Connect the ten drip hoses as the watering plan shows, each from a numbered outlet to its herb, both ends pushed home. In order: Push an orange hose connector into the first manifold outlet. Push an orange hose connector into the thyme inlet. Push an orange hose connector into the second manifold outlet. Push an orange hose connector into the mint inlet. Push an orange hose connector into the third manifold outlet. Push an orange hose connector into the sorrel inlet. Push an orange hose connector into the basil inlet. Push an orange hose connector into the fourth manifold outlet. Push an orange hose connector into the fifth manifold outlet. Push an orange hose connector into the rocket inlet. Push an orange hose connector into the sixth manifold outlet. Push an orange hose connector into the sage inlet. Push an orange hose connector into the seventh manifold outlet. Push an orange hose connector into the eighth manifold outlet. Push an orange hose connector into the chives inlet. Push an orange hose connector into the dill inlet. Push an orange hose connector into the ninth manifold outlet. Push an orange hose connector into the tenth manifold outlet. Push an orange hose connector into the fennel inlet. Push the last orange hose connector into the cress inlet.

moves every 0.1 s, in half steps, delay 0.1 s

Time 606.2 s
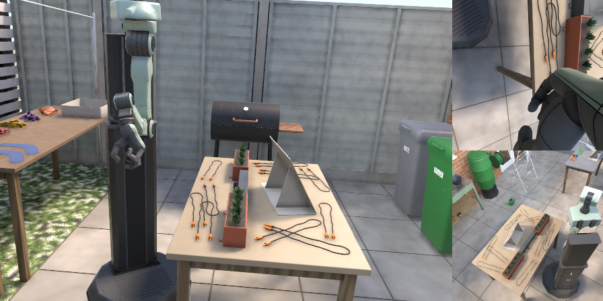C517 R407628602471568433575560529015t522532628i523581630m508552589r487549579e407614701

B532502570
B532502569
B531502569
B531502568
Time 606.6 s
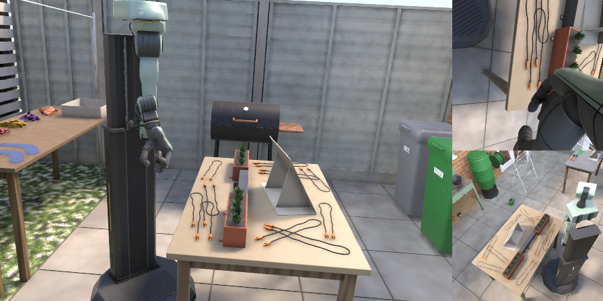C517 R439628595486568428567560544015t522532628i523581630m508552589r487549579e417614692

B530502566
B530502564
B529502563
B528502561
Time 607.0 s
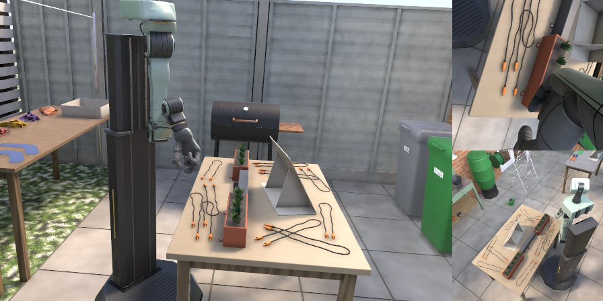C517 R469628596502568427556560557015t522532628i523581630m508552589r487549579e428614685

B526502557
R499500502 B525502554
B524502551
B522502548
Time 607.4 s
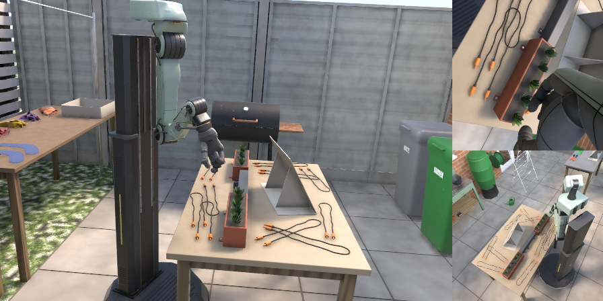C517 R496628601515568428545560566015t522532628i523581630m508552589r487549579e439614682

B521501544
B519501540
B517501538
B515501535
